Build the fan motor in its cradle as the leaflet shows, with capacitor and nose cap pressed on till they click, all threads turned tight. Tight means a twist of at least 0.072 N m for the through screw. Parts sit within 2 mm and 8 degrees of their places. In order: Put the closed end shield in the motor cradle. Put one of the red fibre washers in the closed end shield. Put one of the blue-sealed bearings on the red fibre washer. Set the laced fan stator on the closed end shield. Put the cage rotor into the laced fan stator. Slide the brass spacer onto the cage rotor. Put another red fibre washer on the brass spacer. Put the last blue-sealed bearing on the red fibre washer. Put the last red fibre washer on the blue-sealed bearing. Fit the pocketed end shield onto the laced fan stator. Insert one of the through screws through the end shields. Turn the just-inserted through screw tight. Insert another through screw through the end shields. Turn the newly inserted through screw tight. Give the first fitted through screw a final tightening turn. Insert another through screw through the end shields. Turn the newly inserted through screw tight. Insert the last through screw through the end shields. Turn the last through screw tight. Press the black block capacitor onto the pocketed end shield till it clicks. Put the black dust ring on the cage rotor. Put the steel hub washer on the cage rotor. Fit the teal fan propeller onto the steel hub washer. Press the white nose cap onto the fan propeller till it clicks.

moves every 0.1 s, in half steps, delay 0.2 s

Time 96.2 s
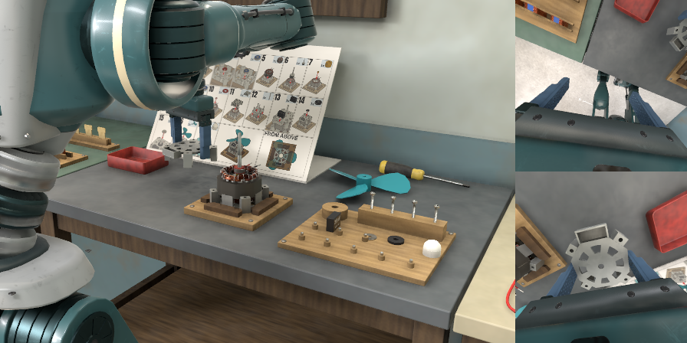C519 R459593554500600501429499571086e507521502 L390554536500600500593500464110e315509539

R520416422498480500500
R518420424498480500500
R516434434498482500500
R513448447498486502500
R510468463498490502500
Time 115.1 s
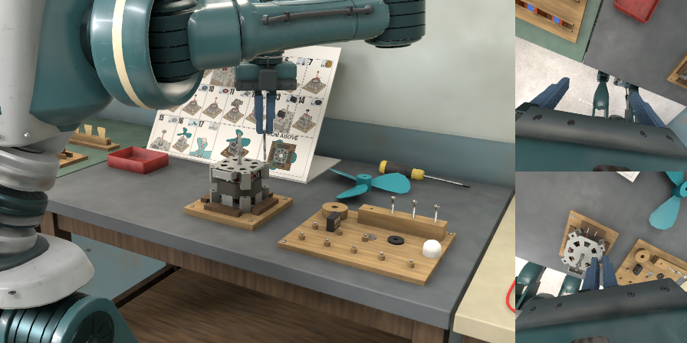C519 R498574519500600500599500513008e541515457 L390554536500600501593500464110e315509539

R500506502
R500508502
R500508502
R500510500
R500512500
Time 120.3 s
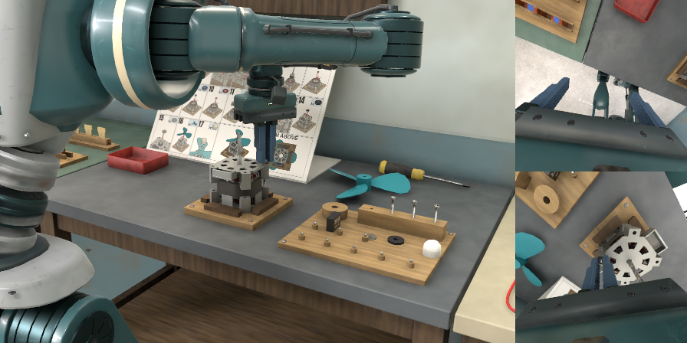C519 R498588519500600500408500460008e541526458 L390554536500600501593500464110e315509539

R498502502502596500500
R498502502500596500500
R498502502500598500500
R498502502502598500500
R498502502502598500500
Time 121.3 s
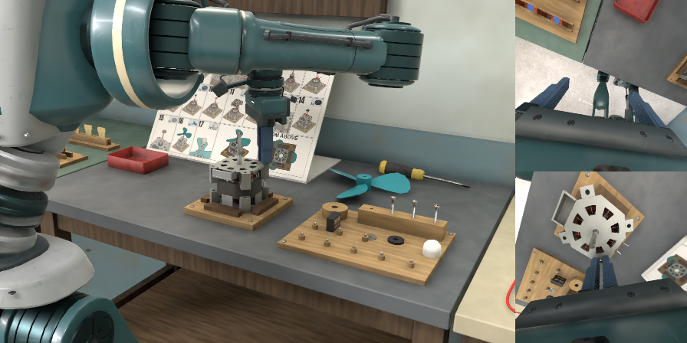C519 R498588519500600500478500598008e541529457 L390554536500600501593500464110e315509539

R498504502502584500500
R498504502502550500500
hold
R498504502500502502500
hold
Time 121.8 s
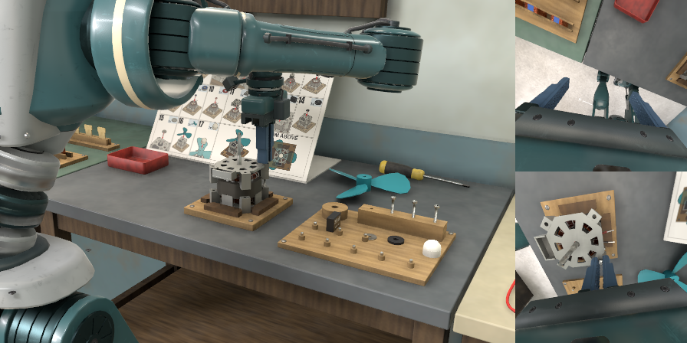C519 R498588519501600500544500590008e540531457 L390554536500600501593500464110e315509539

hold
R500500500500500500500
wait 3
R498502502500454502510
R498502502500408502505
R498502502500386500500
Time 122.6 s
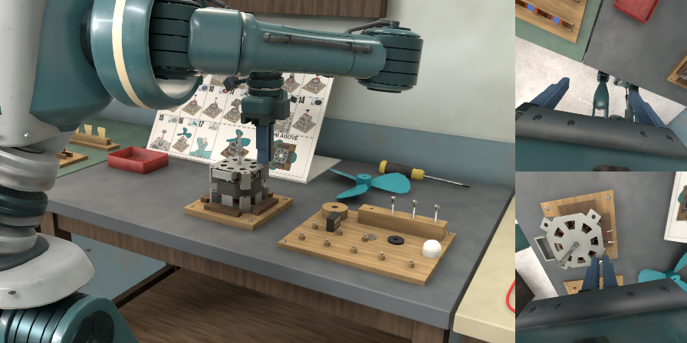C519 R498588519500600500544500590008e540531457 L390554536500600501593500464110e315509539

R500502500500386500500
R500500500500386500500
R500500500500386500500e502488498
R500498500500386500500
R500498498498386500500
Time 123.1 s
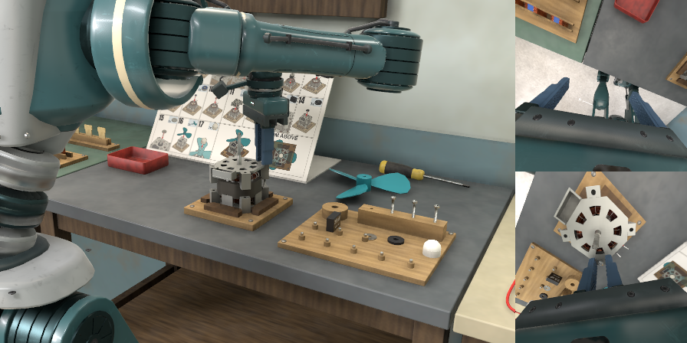C519 R498589519500600500453500588013e540531457 L390554536500600501593500464110e315509539

R500500498498386502500
R500500500500388502500
R500500500500386500500
R500500500500386500500
R500500500500386500500e500492502
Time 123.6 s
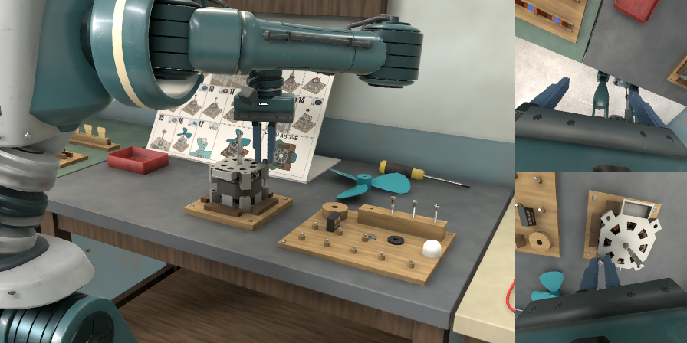C519 R498588519500600500400500504013e541529457 L390554536500600501593500464110e315509539

R500500500500386500500
R500498500498386500500
R500498500498386500500
R500500500500386502500
R500500500500386502500
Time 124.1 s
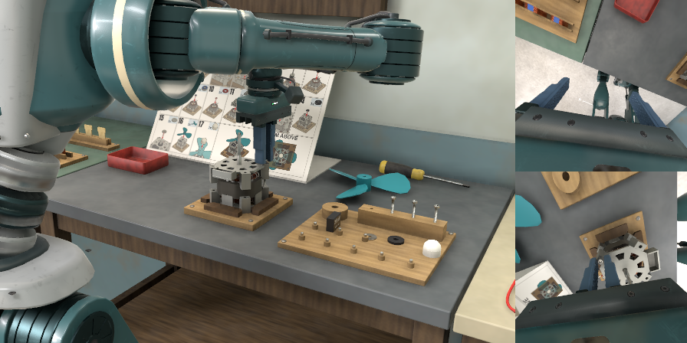C519 R498588519500600500446500416013e541528458 L390554536500600501593500464110e315509539

R500500500500388500500e500492502
R500498500500386500500
R500500500498386500500
R502500500498386500500
R500500500500386500500
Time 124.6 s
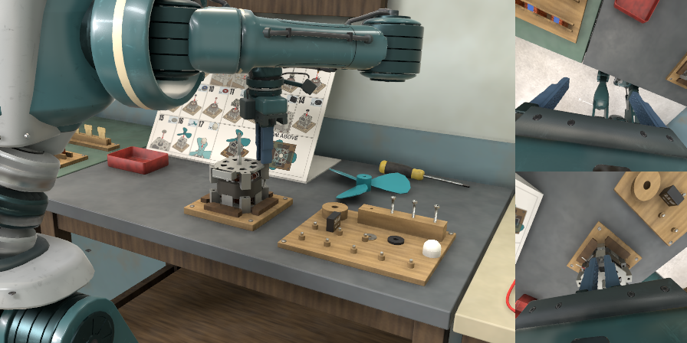C519 R498588519500600500545500411013e541527458 L390554536500600501593500464110e315509539

R500498500500386500500
R500498500498386500500e499492504
R500500500498402500487
R500500500500480500500
R498502500502562502500
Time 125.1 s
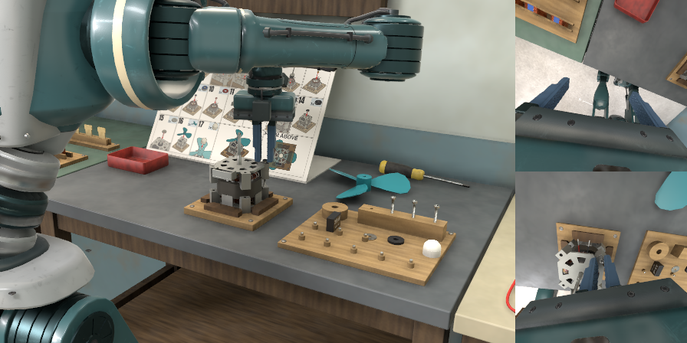C519 R498588519500600500600500494013e541526458 L390554536500600501593500464110e315509539

R498502500500606500500
R498502500500612500500e500500502
R498502500500614500500
R498502500502614500500
R496502499502616500500
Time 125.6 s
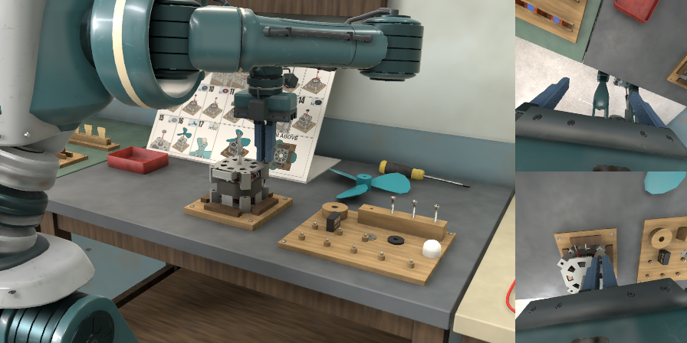C519 R498588519500600500588500452007e541527458 L390554536500600501593500464110e315509539

R496502499502616500500
R496502499500614500500e499496504
R496502501500614502500
R496502501502614502500
R498502502502616500500
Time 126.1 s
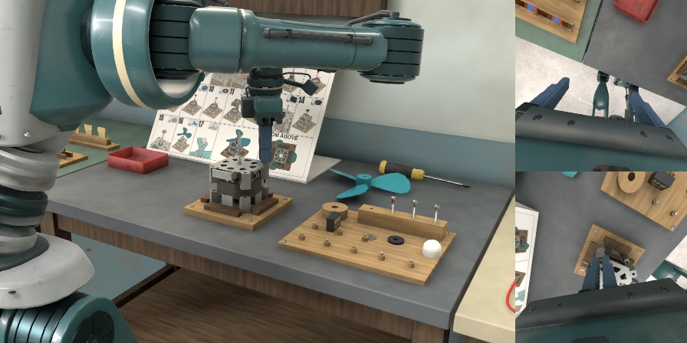C519 R498588519501600500503500400007e541527458 L390554536500600501593500464110e315509539

R498502502502616500500
R498502502502616500500
R498502502502614500500
R498502502502614500500e500498500
R498502502500614500500
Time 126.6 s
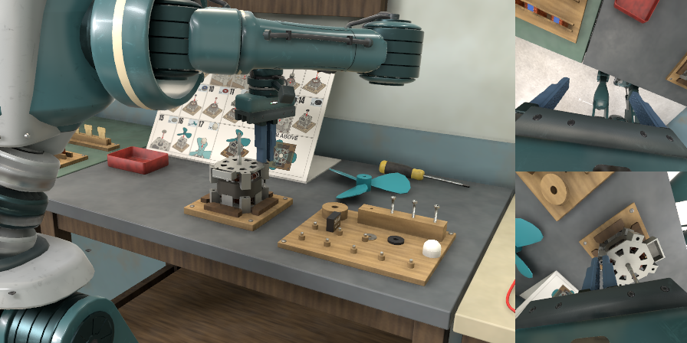C519 R498588519500600500415500447007e541528457 L390554536500600501593500464110e315509539

R498502502500614498500
R498502502502614498500
R498502502502616498500
R498502502502616500500
R498502502500616500500e500500502
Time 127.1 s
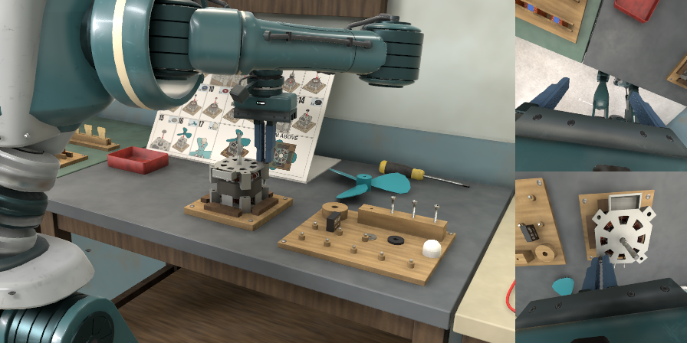C519 R498588519500600500411500545007e541529457 L390554536500600501593500464110e315509539

R498502502500614500500
R498502502502614500500
R498502502502616500500
R498502502502608500500
R498502500500568500500
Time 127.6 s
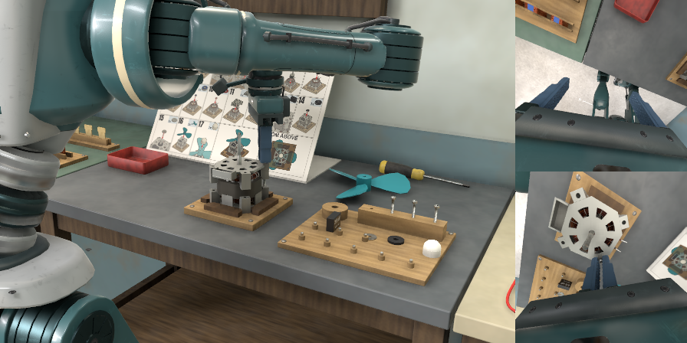C519 R498588519500600500493500600007e540530457 L390554536500600501593500464110e315509539

R498502500500526500500
hold
hold
R498502500500454502510e500494502
R498502500500408502506
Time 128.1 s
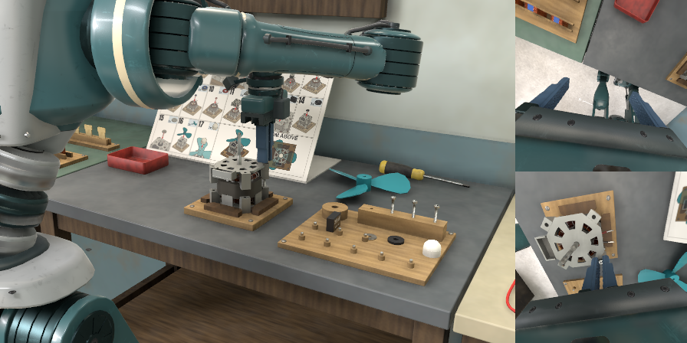C519 R498588519500600500544500590007e540531457 L390554536500600501593500464110e315509539

R500500500500388500500
R500500500500386500500
R500500500500386500500
R500500500500386500500e500492502
R500500500500386500500
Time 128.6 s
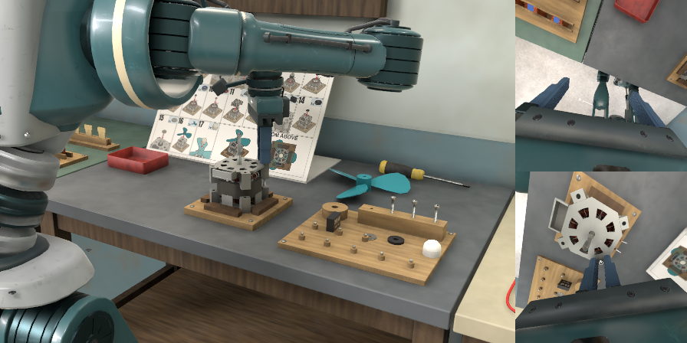C519 R498588519500600500472500596013e540530457 L390554536500600501593500464110e315509539

R500500500498386500500
R500500500498386500500
R502498500500386502500
R502500500500386502500e500494500
R500500500500388500500
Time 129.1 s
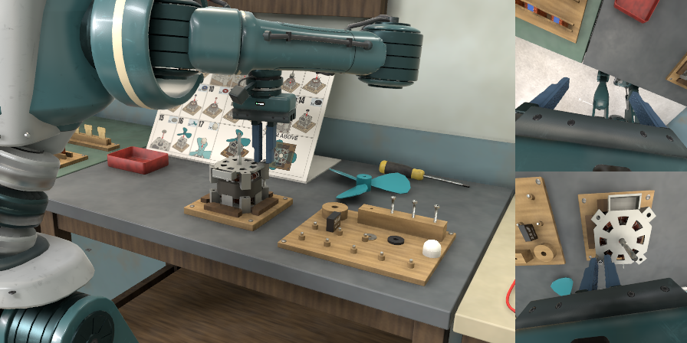C519 R498588519500600500403500525013e540529458 L390554536500600501593500464110e315509539

R498500500500386500500
R500500500500386500500
R502500500500386500500
R500500500498386500500e499494504
R500500500498388500500
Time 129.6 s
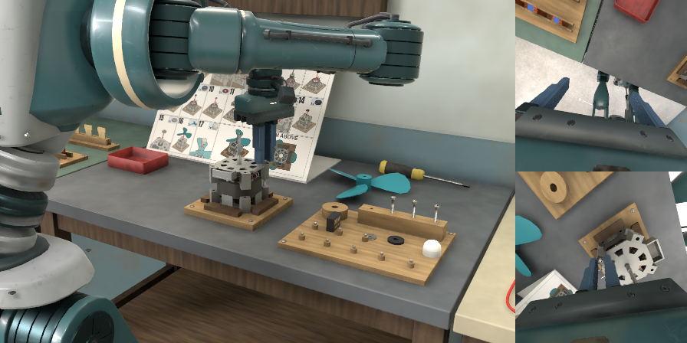C519 R498588519500600500430500429013e541528457 L390554536500600501593500464110e315509539

R500500500500388502500
R500500500500386502500
R500500500498386500500e499494504
R500500500498386500500
R500500500500386500500
